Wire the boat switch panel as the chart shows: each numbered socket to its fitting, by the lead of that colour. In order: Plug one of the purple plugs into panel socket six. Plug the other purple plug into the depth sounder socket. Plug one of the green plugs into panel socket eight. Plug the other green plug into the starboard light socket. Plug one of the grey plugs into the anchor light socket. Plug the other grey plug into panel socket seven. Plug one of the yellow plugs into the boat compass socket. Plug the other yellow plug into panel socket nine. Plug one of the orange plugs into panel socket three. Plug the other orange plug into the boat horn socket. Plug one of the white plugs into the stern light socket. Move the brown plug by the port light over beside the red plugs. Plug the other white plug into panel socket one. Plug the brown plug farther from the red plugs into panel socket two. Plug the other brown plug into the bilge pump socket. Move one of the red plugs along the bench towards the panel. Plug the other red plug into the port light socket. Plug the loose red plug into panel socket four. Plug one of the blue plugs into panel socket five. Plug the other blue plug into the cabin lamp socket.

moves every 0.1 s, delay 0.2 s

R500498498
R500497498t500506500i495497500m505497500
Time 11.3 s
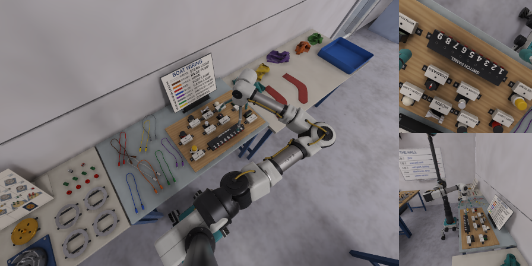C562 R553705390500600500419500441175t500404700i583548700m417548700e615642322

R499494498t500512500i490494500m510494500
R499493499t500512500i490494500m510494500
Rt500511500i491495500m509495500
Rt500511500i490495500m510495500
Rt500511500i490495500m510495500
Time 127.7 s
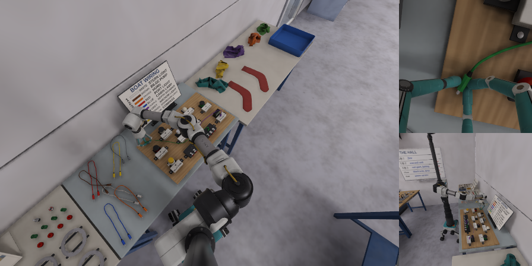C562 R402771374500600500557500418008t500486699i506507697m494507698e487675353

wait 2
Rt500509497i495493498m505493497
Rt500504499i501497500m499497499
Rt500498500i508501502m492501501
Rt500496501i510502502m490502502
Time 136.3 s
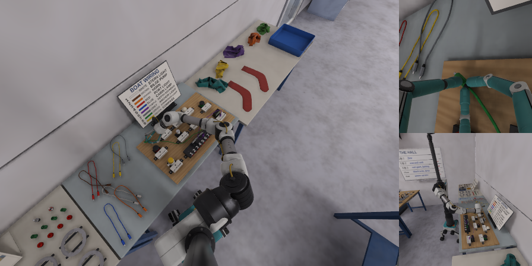C562 R406768377433571476567571523007t500488699i508504699m492504698e535698357

R499486499
R499472499501499499500
R499455499502499495500
R499444497503498492500
R498435498504498489500e491450520
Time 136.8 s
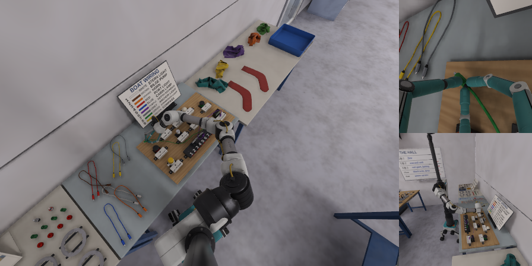C562 R406764377433571476567571524007t500488699i508504699m492504698e535697358

R498431497505497488500
R498429498505497487500
R499429499505497486500
R501429501505498486500
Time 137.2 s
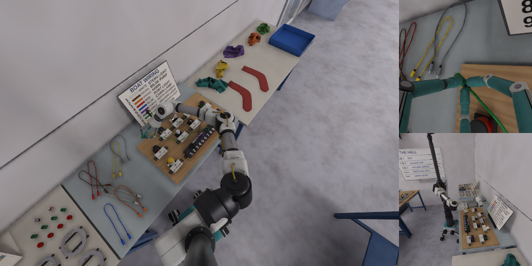C562 R406745376442578478573562528007t500488699i508504699m492504698e533681364

R505429504505498486500
R513432508505497487500
R520435513505497487500
R529443520505497487500
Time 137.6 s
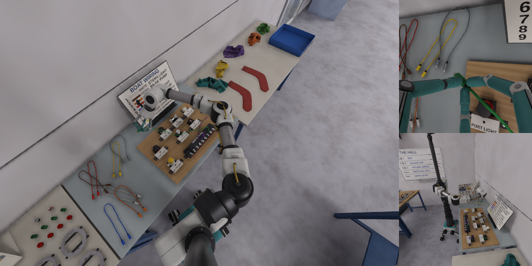C562 R407725377453587481580550533007t500488699i508504699m492504698e526664368

R536452526506497487500
R543465531506497487500
R548477534506498487500
R551487536506498487500
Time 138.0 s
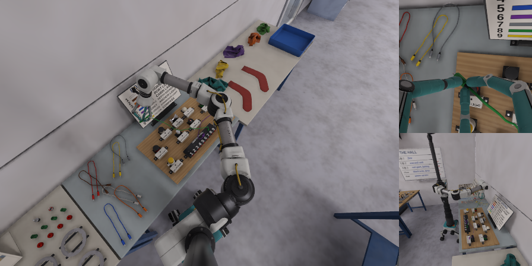C562 R417702384469594486586534539007t500488699i508504699m492504698e524650368

R552494537506498487500
R552499538506497487500
R552501538506497487500
R553501538506497487500
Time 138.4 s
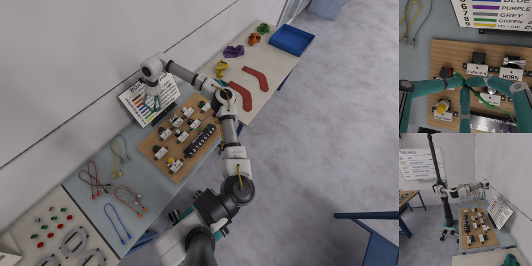C562 R435697397483598492588518543007t500488699i508504699m492504698e527643368

R553501537507498487500
R553501537507498487500
R552501537507498488500
R552501537507497488500
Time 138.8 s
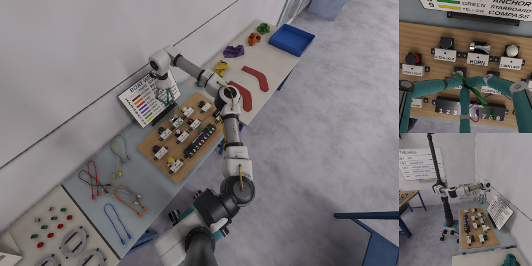C562 R454698411498600498588502547007t500488699i508504699m492504698e532640368

R552502537507497488500e509491499
R553502537508497487500e509493499
R553504537508498487500e508495499
R552507537508498488500
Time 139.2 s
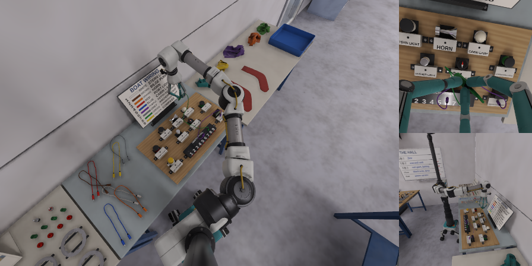C562 R472699425512599506586487549007t500488699i508504699m492504698e536638368

R552512536507498488500
R550519535507497488500
R547526533508497488500
R541536529508497488500
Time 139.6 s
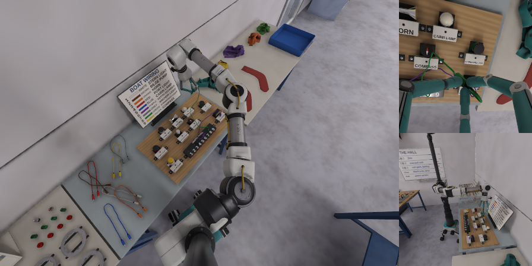C562 R491701439525596515582471549007t500488699i508504699m492504698e539637367

R535546524508498488500
R525556516508498488500
R514562509508497488500
R505566502508497488500
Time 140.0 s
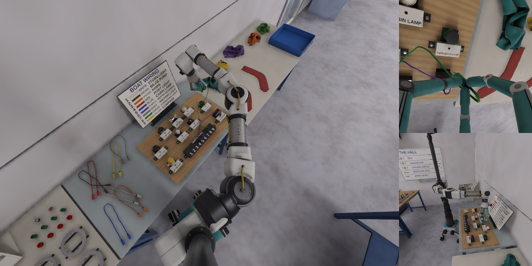C562 R507712451538590524575456548007t500488699i508504699m492504698e541641368

R500566499508497489500
R499563497508497490500
R498557497507498491500
R499547497506498493500
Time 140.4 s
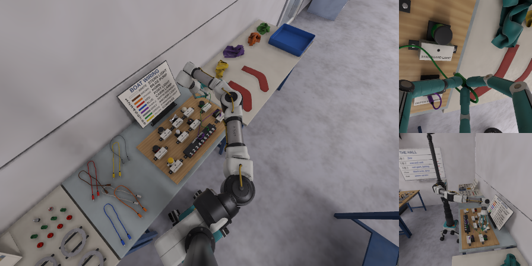C562 R511731454548582531568443546007t500488699i508504699m492504698e537651368

R499537497
R499522497502499498500
hold
hold
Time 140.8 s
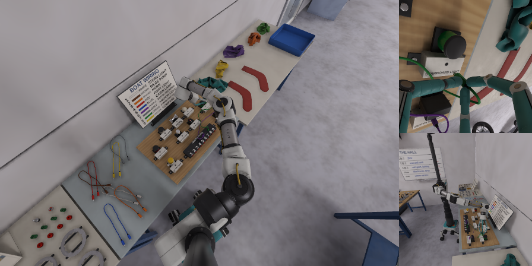C562 R511751454555574539560432543007t500488699i508504699m492504698e530660368

R500498498
hold
hold
hold
hold
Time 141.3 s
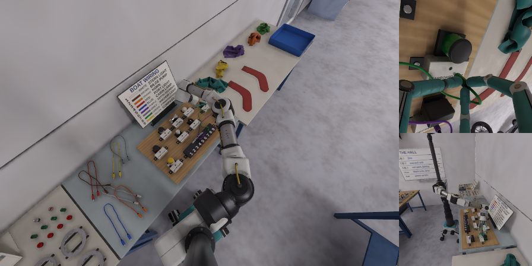C562 R511754454556573539559432543007t500488699i508504699m492504698e529662368

R500497498
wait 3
R500502498502500500500
R501507498
R501509497502500499500
R501508497
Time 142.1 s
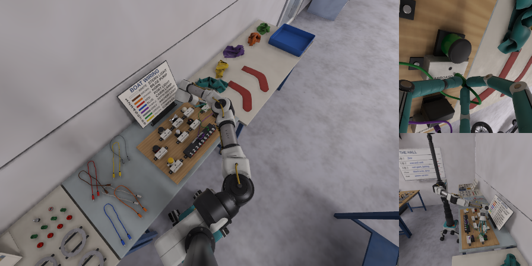C562 R511754454556573540559432542007t500488699i508504699m492504698e529662368

R500506498
R500505498
R500505498
R499504498
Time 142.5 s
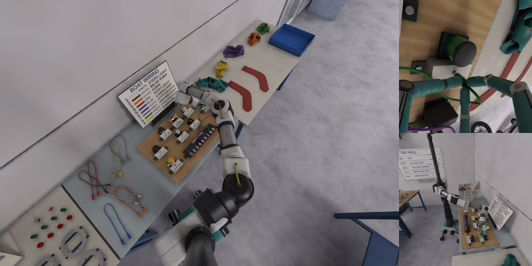C562 R512758454556572541559431541007t500488699i508504699m492504698e529664368

R499504498
hold
hold
Rt500499501
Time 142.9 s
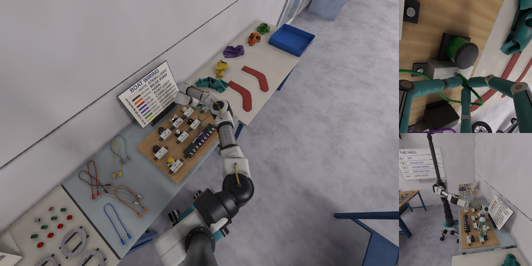C562 R511759454556572541559430541008t500488699i508506699m492506698e528665368

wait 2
R500503497
R499506496
R498509496
R498512496
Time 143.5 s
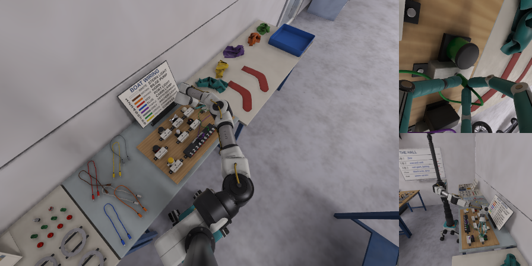C562 R511759454556572541559430541010t500487700i508507699m492506698e527665368

R498513496
R498515496
hold
R500510498
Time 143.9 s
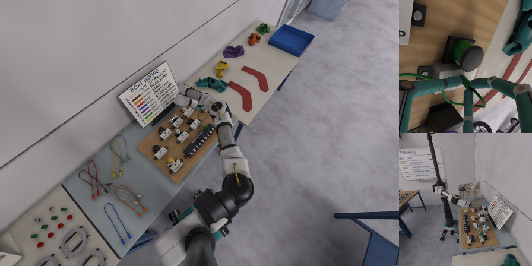C562 R511762454556571541559430541013t500487700i508510699m492509699e526667369

hold
R501508498499500501500
hold
hold
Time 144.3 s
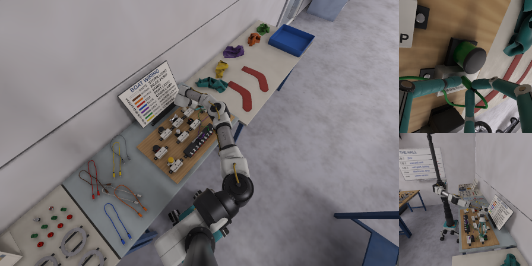C562 R510762455557571542559430540016t500487700i508513700m493512699e525668369

hold
R503499500i497495499m503495499
R505492502i500500501m501500500
R506490502t500499500i501501500m499501500
Rt500498500i502502500m499502500
Rt500497500i502502500m498503500
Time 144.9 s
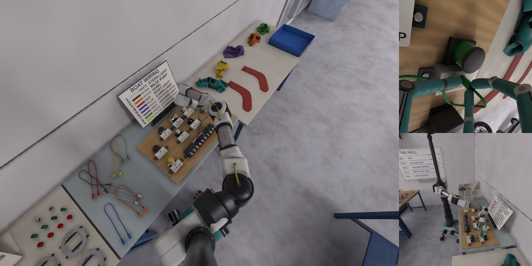C562 R511762454556572541559430541015t500487700i509512700m492511699e526667368

Rt500495500i505500500m495500500
Ri505498500m495498501
R499497497t500498500i504497500m495497501
R497494496i502497500m497497501
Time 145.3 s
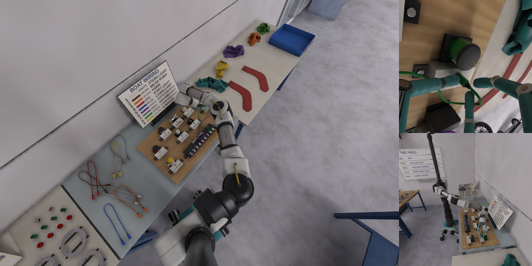C562 R512760454556572541559431541023t500482700i512514700m489513699e528666368

R494491494
R491487492i501498500m499499500
R490485491
R492488493
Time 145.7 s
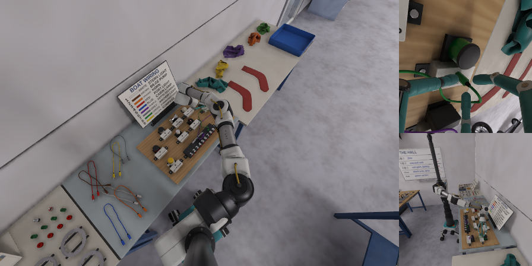C562 R510759453556572541559431541024t500481700i516510700m485510700e528665368

R496493495
hold
hold
hold
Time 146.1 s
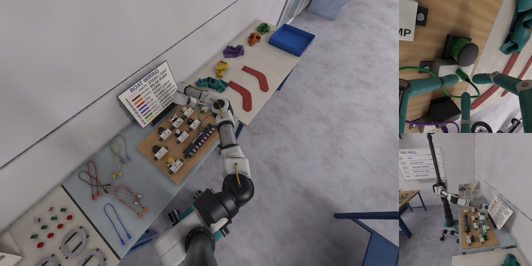C562 R508756451556572541559431541024t500481700i516509700m484510700e528663368

R500486498
R498474497499499501500
R492460492496496505500
R483456484493494509500
R470463473491492512500
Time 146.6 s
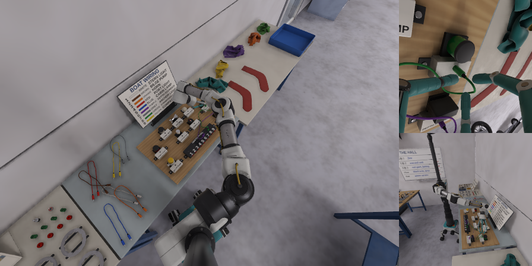C562 R508751451555573541559431542024t500481700i516509700m484510700e529661368

R458474465489491513500
R450486460488490513500
R448492459487490513500
R448496458487490512500
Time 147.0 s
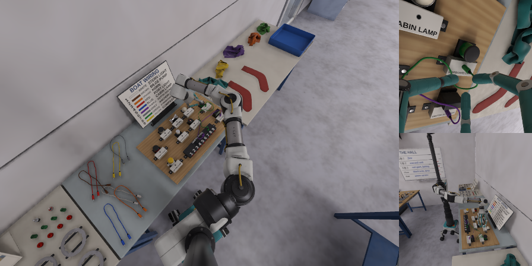C562 R498741444543582538563442552024t500481700i516509700m484510700e538652369

R448497458487491512500
R447497459487491512500
R447497459486490512500
R448498460486490511500e486504500
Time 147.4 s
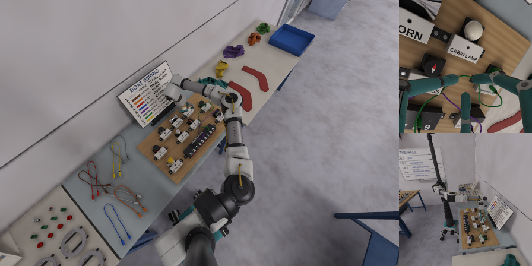C562 R478740428525593528563463569024t500481700i516509700m484510700e538652369

R449498461486490511500e484506500
R453498464487491509500
R460498469488493508500
R475498479492495505500
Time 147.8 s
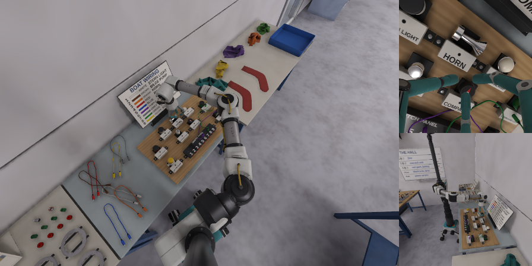C562 R461740416512598516558480579024t500481700i516509700m484510700e533653369

R488498489
hold
hold
R500499499
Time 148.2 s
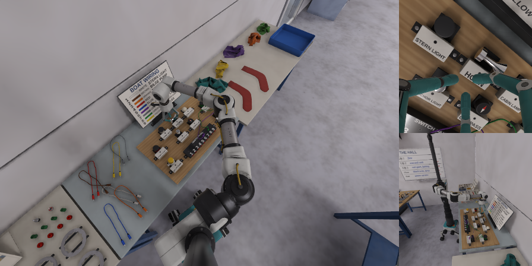C562 R450740407504600506553493584024t500481700i516509700m484510700e530655369

hold
B500499503
B501495510
B502488521
B504481533
B505474545
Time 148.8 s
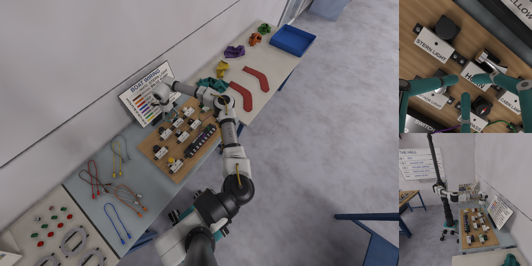C562 R451740407504600506553493584024t500481700i516509700m484510700e530656369

B506469555
B507465564
B509461571
B510458576
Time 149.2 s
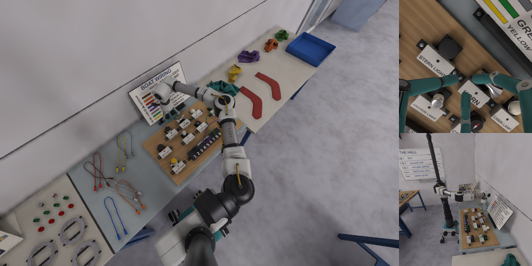C562 R452740408504600506553493584024t500481700i516509700m484510700e532656370

B510456580
B511455583
B511454583
B511455581
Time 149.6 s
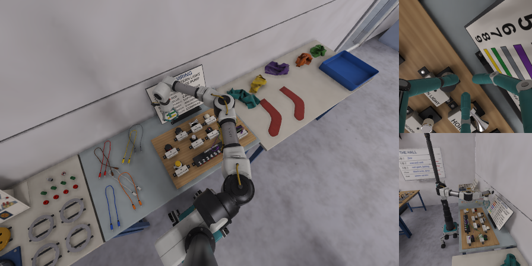C562 R451740408504600506553493584024t500481700i516509700m484510700e528656372

B510457578
B509459574
B508463567
B507467559
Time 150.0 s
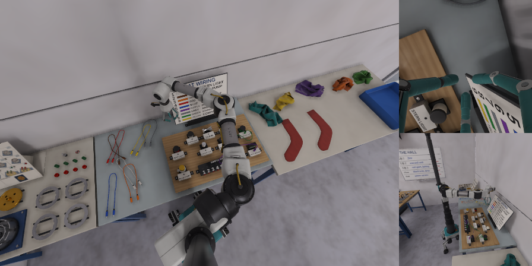C562 R450740407504600506553493584024t500481700i516509700m484510700e529656368

B506473550
B504478539
B503485527
B502491516
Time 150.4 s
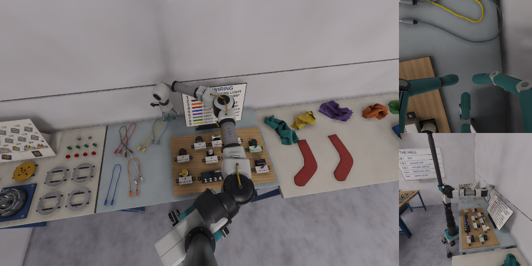C562 R450740406504600506553493584024t500481700i516509700m484510700e528655368

hold
hold
hold
hold
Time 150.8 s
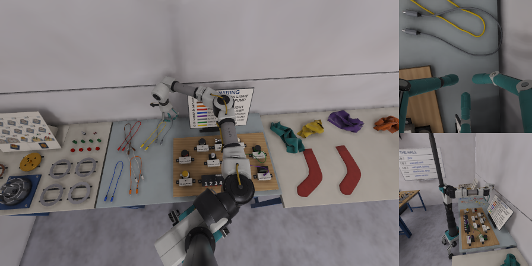C562 R449740406504600506553493584024t500481700i516509700m484510700e528655367

hold
hold
hold
hold
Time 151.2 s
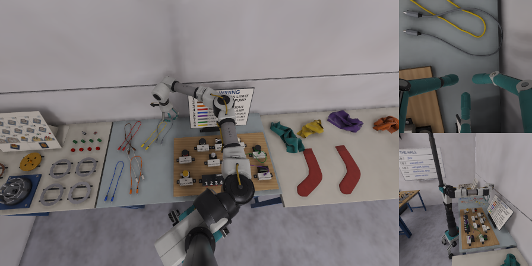C562 R450740407504600506553493584024t500481700i516509700m484510700e529655369

hold
R490499489497498502500
R479501478494496504500
R467507468490494506500
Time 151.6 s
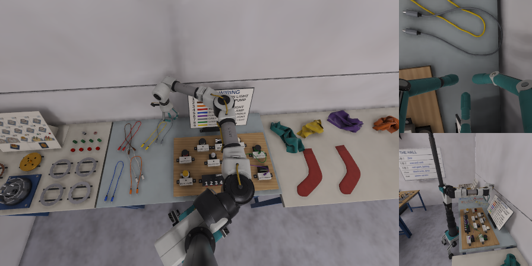C562 R450740407504600506553493584024t500481700i516509700m484510700e530656369

R464515466489494507500
R471527473488494507500
R481537481489494506500
R492537491492496505500
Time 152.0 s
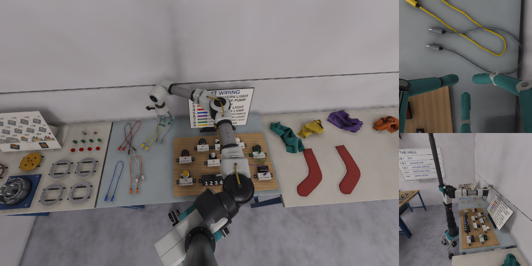C562 R440744397497600495548506588024t500481700i516509700m484510700e525659368

R497531496495497503500
R500519498
hold
hold
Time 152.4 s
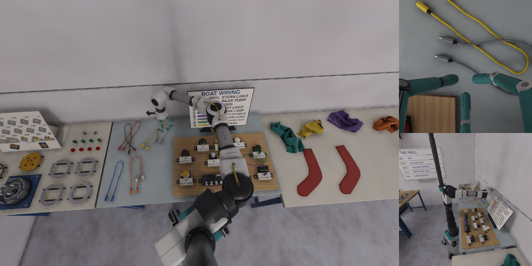C562 R436756393493599485543517589024t500481700i516509700m484510700e522668367

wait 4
R500499499
hold
hold
hold
Rt500501500i490495500m509494500
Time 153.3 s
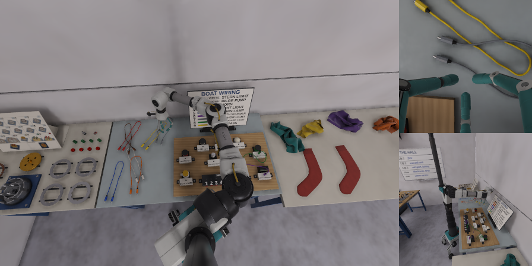C562 R436757393493599485542517589024t500481700i516509700m484510700e521669366

hold
Ri491495500m509495500
hold
hold
hold
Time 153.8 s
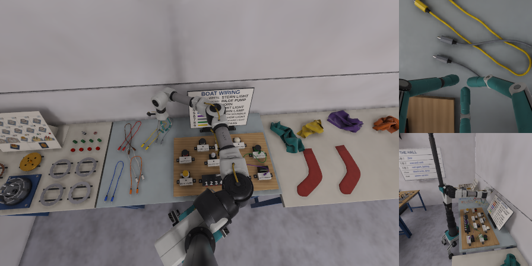C562 R436757393493599485542517589011t500482700i508505700m492504700e521669366

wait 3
R497507495500498500500
R494516492500496500500
R490527488500493500500
R489531487500492500500
